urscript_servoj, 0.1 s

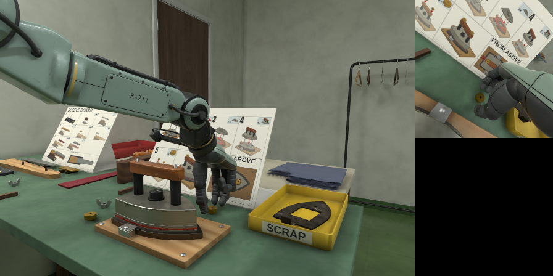R joints 19 31 46 10 -42 -17, 742 -180 871, 0 0 -100, 99 -13 0, 45, tips 19 24 149, 31 88 150, 8 88 150, -13 48 79. Torso joints 823. Base. Camera 165 -450 1108, 89 44 -12, 44 -90 0
servoj([0.3285, 0.5478, 0.8067, 0.1785, -0.7295, -0.2957])
rq_move(155)
set_thumb([0.019, 0.024, 0.149])
set_index([0.031, 0.088, 0.150])
set_middle([0.008, 0.088, 0.150])
set_ring([-0.013, 0.048, 0.079])
set_torso([0.823])
set_base([0.000, 0.000, 0.0000])

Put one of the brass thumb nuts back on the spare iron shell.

servoj([0.3286, 0.5671, 0.7352, 0.1895, -0.6755, -0.3102])
rq_move(173)
set_thumb([0.019, 0.028, 0.149])
set_index([0.031, 0.083, 0.150])
set_middle([0.008, 0.084, 0.150])
set_ring([-0.013, 0.048, 0.080])
